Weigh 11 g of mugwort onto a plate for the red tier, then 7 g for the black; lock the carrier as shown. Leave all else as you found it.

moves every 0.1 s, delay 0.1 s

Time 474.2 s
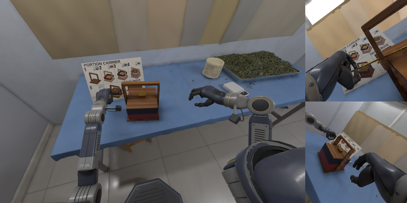C547 R553600343461585536438447558026t515527624i523567625m506567625r490540566l478539560e592622256 L434622376500574567516566427000t518463606i519448607m507455563r489457556l478458551e440633250 E488547

L519499500
L520499500
L520499500
L519499500
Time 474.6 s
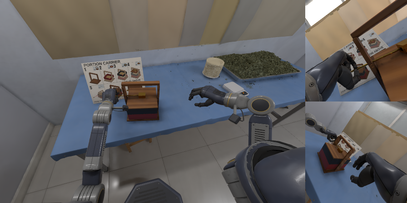C547 R553600343461585536438447558026t515527624i523567625m506567625r490540566l478539560e592622256 L443623376500574567515566427000t518463606i519448607m507455563r489457556l478458551e442633251 E488547

L511499499
L503499499
hold
hold
Lt501496498i501504498
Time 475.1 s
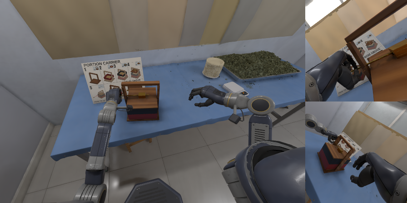C547 R553600343461585536438447558026t515527624i523567625m506567625r490540566l478539560e592622256 L447623376500574567515566427000t518463606i519448607m507455563r489457556l478458551e444633251 E488547

Lt500501500i500501500
Lt500502500i500499500
Lt500502500i499497499
Lt500503501i499496500
